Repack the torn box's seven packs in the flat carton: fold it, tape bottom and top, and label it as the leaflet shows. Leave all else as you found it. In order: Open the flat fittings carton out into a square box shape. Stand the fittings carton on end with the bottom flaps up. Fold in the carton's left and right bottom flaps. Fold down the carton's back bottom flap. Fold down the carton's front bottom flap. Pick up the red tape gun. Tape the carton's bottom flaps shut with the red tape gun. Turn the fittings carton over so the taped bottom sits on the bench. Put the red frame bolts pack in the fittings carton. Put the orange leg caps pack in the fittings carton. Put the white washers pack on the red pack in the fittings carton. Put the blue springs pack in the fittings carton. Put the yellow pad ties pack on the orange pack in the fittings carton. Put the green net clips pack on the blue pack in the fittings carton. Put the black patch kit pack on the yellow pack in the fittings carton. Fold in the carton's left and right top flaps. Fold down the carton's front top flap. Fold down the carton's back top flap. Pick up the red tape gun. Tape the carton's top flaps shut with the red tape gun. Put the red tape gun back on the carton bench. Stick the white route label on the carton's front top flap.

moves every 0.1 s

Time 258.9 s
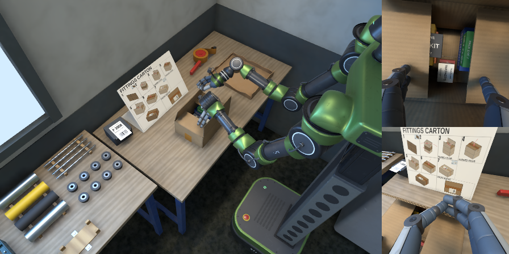C554 R516786527423561521526500597000t500496644i512505646m488505646e634763483 L527808492486598510560500580126t500575645i512426647m488425647e576762403

R527521479497500492500 Lm500500499
R524524481496500487500m500499500
R521526482495500483500
R517529484494500480500
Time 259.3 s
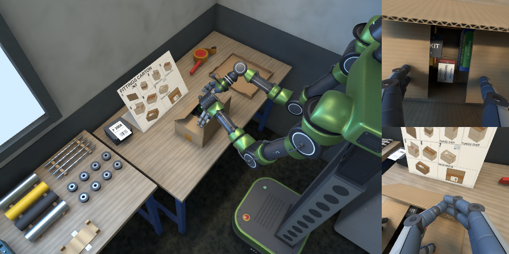C554 R523791522429568519526500597000t500496644i512505646m488505646e638765479 L527808492486598511560500580126t500575646i512426647m488425646e576762403

R514532487494500478500t500501500
R510534490494500478500m500498499 Lt500500499m500501501
R508533493494500480500 L500500498
R504516496497500491500 L500483498m500502501
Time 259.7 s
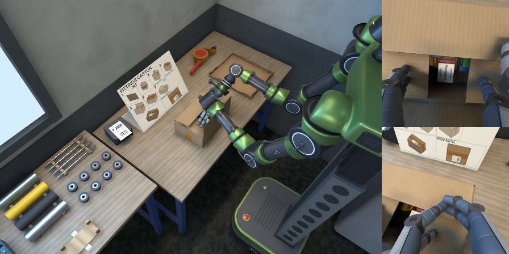C554 R527801518445582515525499597000t500497644i512505646m488506646e634763481 L527808492486598510560500580126t500575646i512426647m488425646e576762403

R500494500500500503500 L500462497
R495475504504500514500 L499444492502500502500
R491464508505500520500 L498436483504499505500
R486461512506500522500 L496440471507499510500m500499500
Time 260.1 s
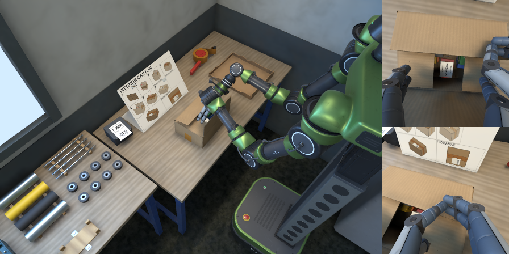C554 R526799519441579515525500597000t500497644i512505646m488505646e636764480 L526794490484598512560500580126t500575645i512426647m488427647e576762403

R481462516506500522500 L494447461509499514500
R472481516502503512500 L496455454512499517500
R465505515498506500500 L500461452514499520500
R460524511494508490500 L510474457517499524500
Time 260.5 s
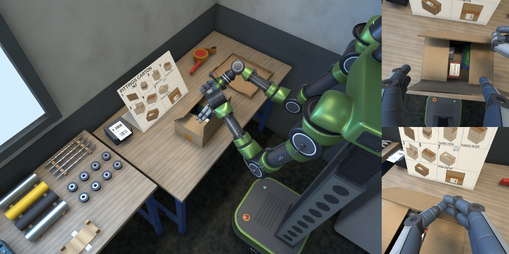C554 R518791524430569519527501596000t500497644i512505646m488505646e634763482 L525779478468592523559500581126t500575645i512426647m488425646e582767392

R460532508493509485500 L520488466519499527500
R463532504493509484500 L530506481519498527500
R466529501494509483500 L537519494517498525500
R470526497495509483500 L541530506515499522500
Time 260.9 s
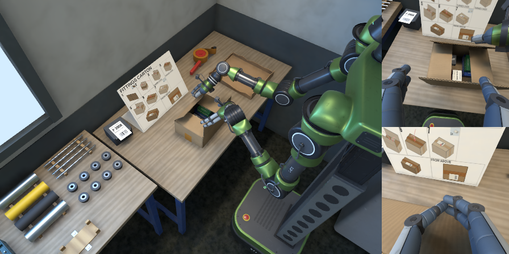C554 R506802526444581520537503593000t500497644i512505646m488505646e619754488 L531778471444574538557500582126t500575645i512426647m488425646e600770371

R475524495495508484500 L541536512514499520500
R484525492497506487500 L535537517512500516500
R494526492498504491500 L527533518510500513500
R500520493 L512523519507500509500
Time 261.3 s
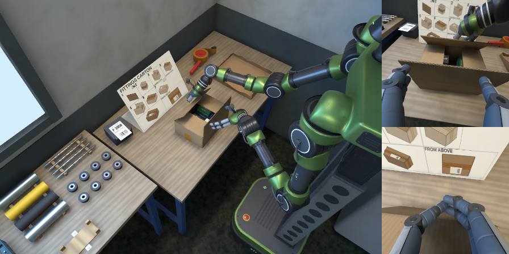C554 R500810524459589520544500590000t500497644i512505646m488505646e607745491 L542788476431556546556501583126t500575645i512426647m488425646e606769357

R503512496 L498513518
R502504498500501500500 L486504519499501499500
R502501499 L479500520495502494500
L475500520492502490500
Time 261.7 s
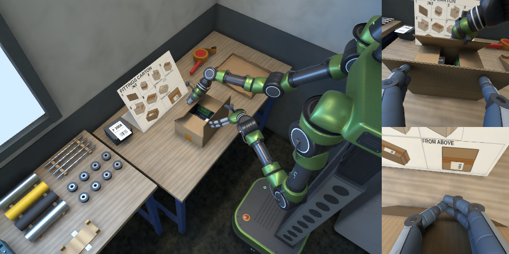C554 R500813523461590520545500589000t500497644i512505646m488505646e606745490 L540792481430554547557501582126t500575645i512426646m488425646e604770362

L474503520491502489500
L474506519491502488500
L474510519491502488500t500500501
L475514519491502488500i500502501
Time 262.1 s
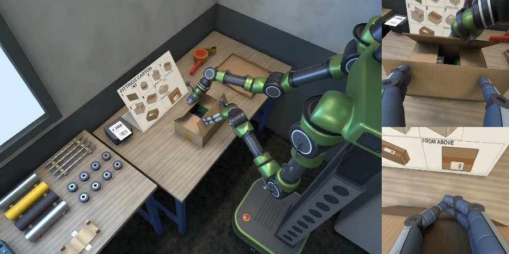C554 R500813523461590520545500589000t500497644i512505646m488505646e606745490 L532794487439567543558501581126t500575645i512425646m488425646e598770374

L476517518490501488500
L479521516489499488500
L482524514488499488500m500501500
L485527511488499488500
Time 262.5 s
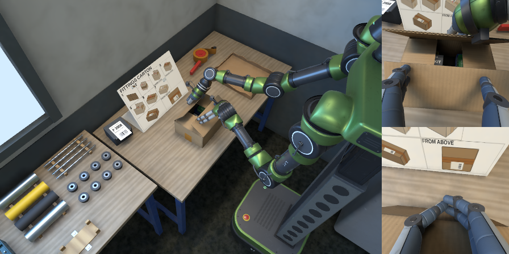C554 R500813523461590520545500589000t500497644i512505646m488505646e606745490 L526800492449578536559502580126t500576645i512426647m488424646e590769386

L488528509488500489500i500499500m500502501
L492522505491500492500m500503501
L496514502
Lt500497501
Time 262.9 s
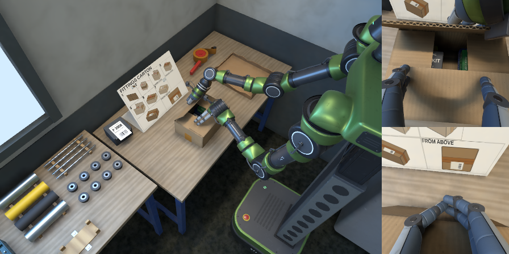C554 R500813523461590520545500589000t500497644i512505646m488505646e606745490 L523806494457586528560504580126t500577645i512425647m488425646e585767393

L500504499m500503502
hold
Lt500496501m500504502
R498497501t500498500i500501500m500501500 L502496497502499502500
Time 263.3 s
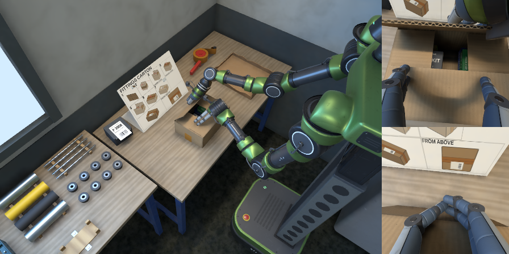C554 R501813523461590520545500589000t500497644i512505646m488505646e606745490 L523807494458586527560504580126t500577645i512425647m488425647e584767394

R494491504t500488502i500511501m500510501 L507481493507499508500t500496501
R492478506t500476502i500521501m500517501 L515465488513498514500t500496501m500504501
R494460505t500473500i500523500m500523500 L525454481517499518500
R498444501t500482500i500518500m500518500 L530449477516500517500
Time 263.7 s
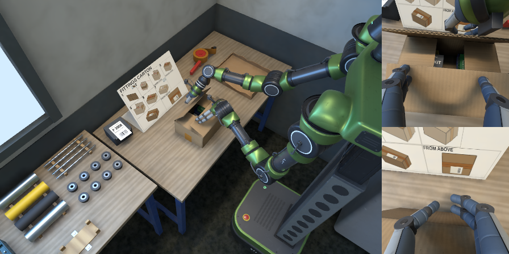C554 R498809525461590520545500589028t500476646i512522647m488520647e605743491 L525799492448578535558502581126t500573646i512425647m488428647e590769386

R504436497 L529447478t500500501
R506443496t500497500m500505500 L522448483t500501500m500498499
R505463497 L513452490t500502500m500497499
L506462495
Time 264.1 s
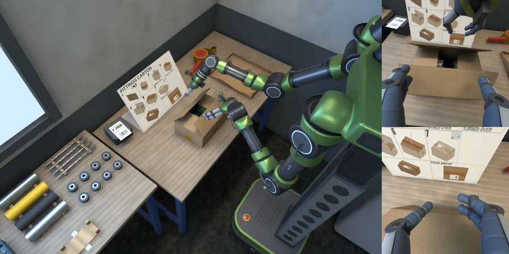C554 R499791524460590520545500589047t500467646i512531647m488531647e607745490 L533783486441569542559501581126t500574646i512425647m488428647e596770377

Rm500501500 L502476499
hold
hold
hold
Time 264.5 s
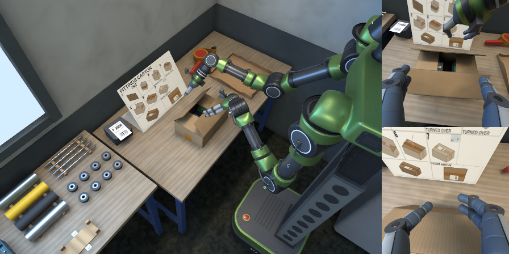C554 R499790524461590520545500589048t500467646i512532647m488532647e607745490 L533777486441569542559501581126t500575646i512425647m488426647e596770379

hold
L501499499
B502497500
B506491500
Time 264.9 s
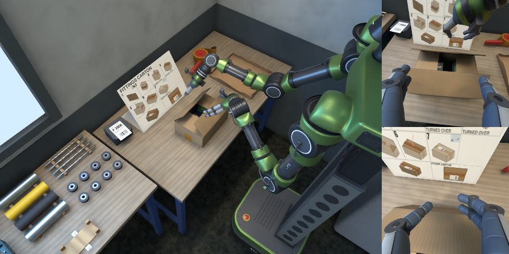C554 R499790524461590520545500589048t500467646i512532647m488532647e607745491 L533777486441569542559501581126t500575646i512425647m488426647e596770379

B512483500
R502500502 B517476501
B522469501
B526463500
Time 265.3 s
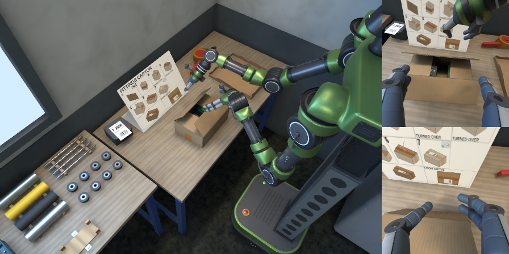C554 R499790535461590520545500589048t500467646i512532647m488532647e607745501 L533777497441569542559501581126t500575646i512425647m488426647e596770390

B530457500
B534452500
B537448501
B539445501
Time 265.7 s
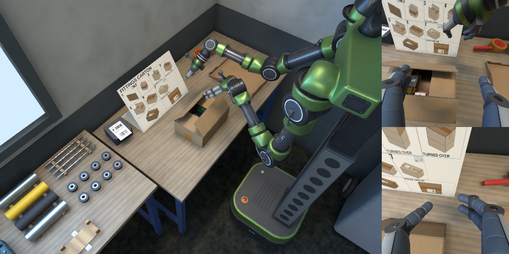C554 R500790558461590520545500589048t500467646i512532647m488532647e607745525 L534776520441569542559501581126t500575646i512425647m488426647e596770413

B541442501
B542440500
B543439500
B543439500
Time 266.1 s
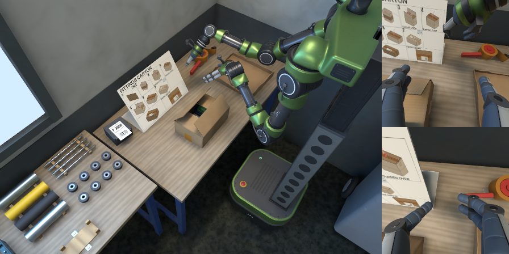C554 R500790588461590520545500589048t500467646i512532647m488532647e608745554 L534777550441569542558501581126t500575646i512425647m488426647e597770443

B543439501
B541441501
B539444501
B537448500
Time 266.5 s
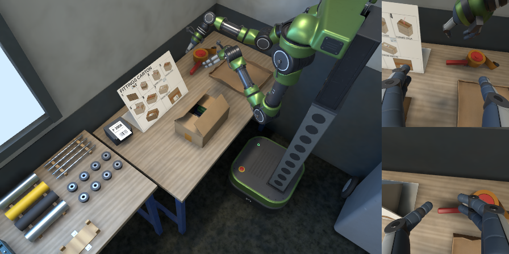C554 R500790618461590520545500590048t500467646i512532647m488532647e608745584 L534777580441569542558501581126t500575646i512425647m488426647e597770472

B534452500
B530458500
B526463501
B522469501
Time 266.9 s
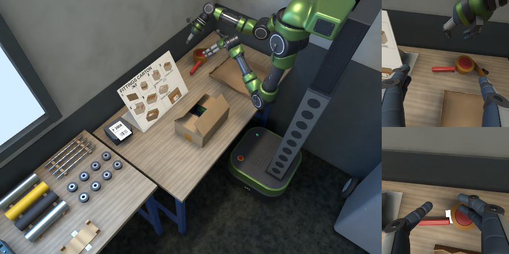C554 R501790640461590519545500590048t500467646i512532647m488532647e608746606 L535777602441569541558501581126t500575646i512425647m488426647e598770494

B517476500
B512484500
B507491500
hold
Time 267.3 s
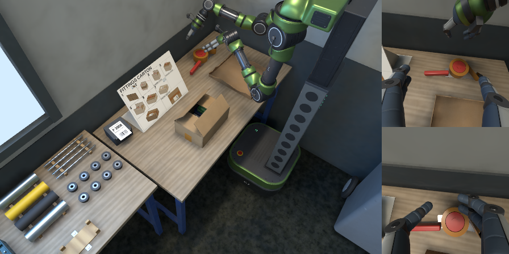C554 R501790649460590519544500590048t500467646i512532647m488532647e608746615 L535777611441569541558501581126t500575646i512425647m488426647e598770503

hold
hold
hold
hold
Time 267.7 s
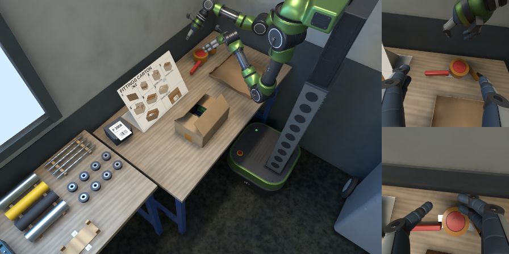C554 R500789648461590520544500590048t500467646i512532647m488532647e608745615 L535776610441569542558501581126t500575646i512425647m488426647e598770503

hold
hold
hold
hold
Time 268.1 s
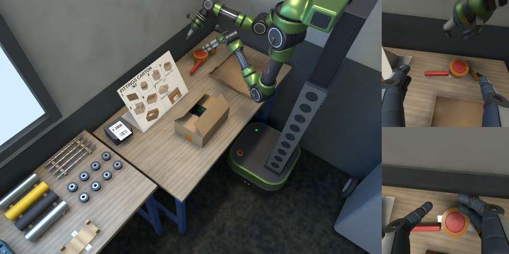C554 R500790649461590520544500590048t500467646i512532647m488532647e608745615 L534777611441569542558501581126t500575646i512425647m488426647e598770504

hold
R501503499e498502501 L501503500e499504501
R501510500e498509501 L501510500e499510501
R501519500e499517501 L501519500e499519501
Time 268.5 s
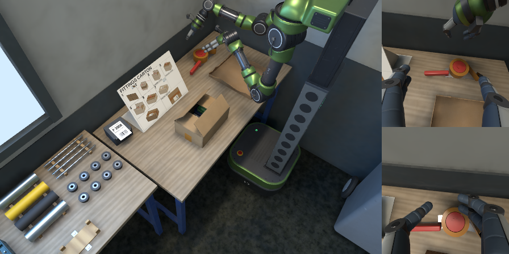C554 R500791648461590520544500590048t500467646i512532647m488532647e608746615 L535778611441569542558501581126t500575646i512425647m488426647e598771504

R501527500e499524501 L501528499e500525500
R501533500e499527501 L500533499e500528499
R501532499e499528501 L500532499e500529500
R501531499e499528501 L501531499e500529500
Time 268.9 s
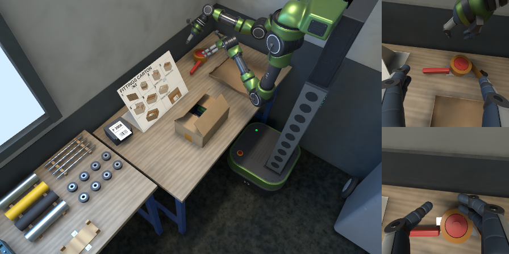C554 R500800649461590520545500590048t500467646i512532647m488532647e608754615 L534787611441569542558501581126t500575646i512425647m488426647e598779503

R501529499e499528501 L501529499e499529501
R501528499e499528501 L501528500e499529501
R501527499e499527501 L501528500e499529502
R501526499e498527501 L501526500e499528502
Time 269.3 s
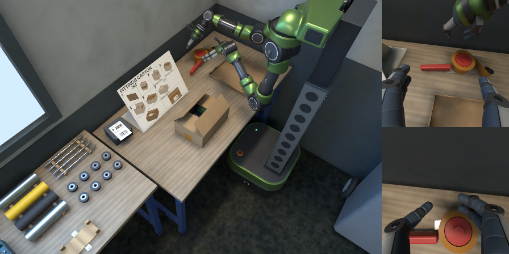C554 R500808648461590520544500590048t500467646i512532647m488532647e608764615 L534795611441569542558501581126t500575646i512425647m488426647e598788503

R501522499e498526501 L501522499e498528503
Re498520501 L501514499e498522503
R501506500
hold
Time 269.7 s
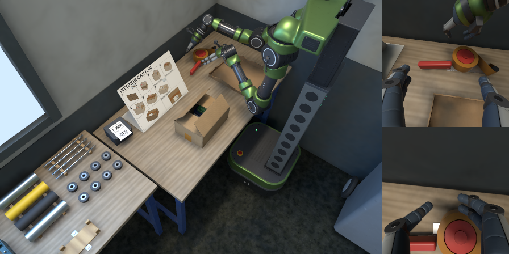C554 R500815648461590520544500590048t500467646i512532647m488532647e608771615 L535802611441569542558501581126t500575646i512425647m488426647e598796504

hold
hold
R500494504514487505500 L494494489501499502500
R497489507528474510500 L487489478502499504500
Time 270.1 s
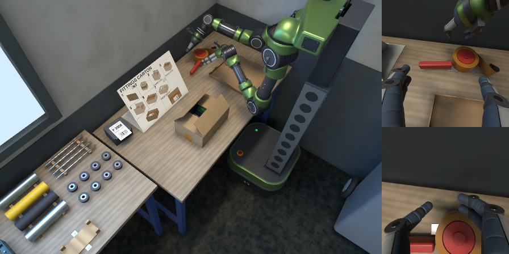C554 R500815649457588523540496592048t500467646i512532647m488532647e608771615 L534802610440568542558501582126t500575646i512425647m488426647e598796503

R492483506539462514500 L481483469503498505500
R485479501543457514500 L479481465504498506500
R479477493544455514500 L478481464504498506500
R476478485544453513500 L478481464504498506500
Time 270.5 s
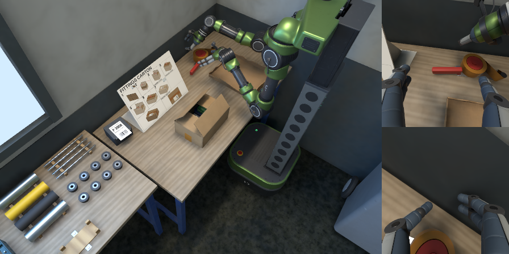C554 R496809651435569533506461592048t500467646i512532647m488532647e611775612 L528796600436563543557501582126t500575646i512425647m488426647e601796498

R476479477544452511500 L478482464503497506500
R478480471543451510500 L478481465503497506500
R481483465542450508500 L478481465503497506500
R484487461541449506500 L478481465504498506500
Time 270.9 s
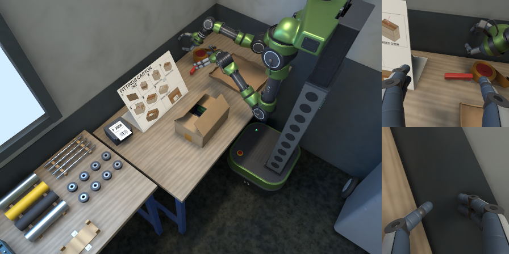C554 R487802641412545516469420551048t500467646i512532647m488532647e611775610 L520790588430557544554502584126t500575646i512425647m488426647e604796495

R488491457540448505500 L478481465504498506500
R493496455540447503500 L479481464504498506500
R499501454539446502500 L478481464503497506500
R504506455538446500500 L478480465503497506500
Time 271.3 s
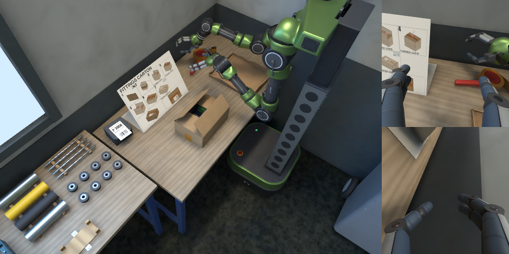C554 R485800626411541482460409491048t500467646i512532647m488532647e609774607 L512784577426551544552501585126t500575646i512425647m488426647e607796493

R509510457538446498500 L478481465503497506500
R514514461537446496500 L478481465504498506500
R519516466537445494500 L479481465504498506500
R523518473536445492500 L479481465504498506500
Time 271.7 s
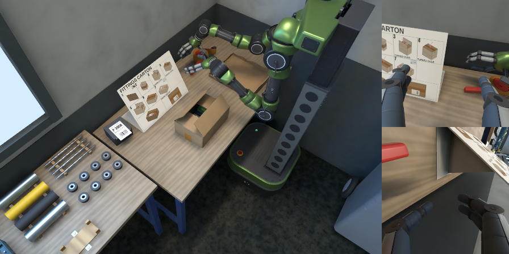C554 R489805614432558455478425437048t500467646i512532647m488532647e606773605 L505778566422544545550501586126t500575646i512425647m488426647e608796494

R527519480536445490500 L478481465503497506500
R530519487535445489500 L478481465503497506500
R532517495535446487500 L478481465503497506500
R532515502535446485500 L479481465503497506500
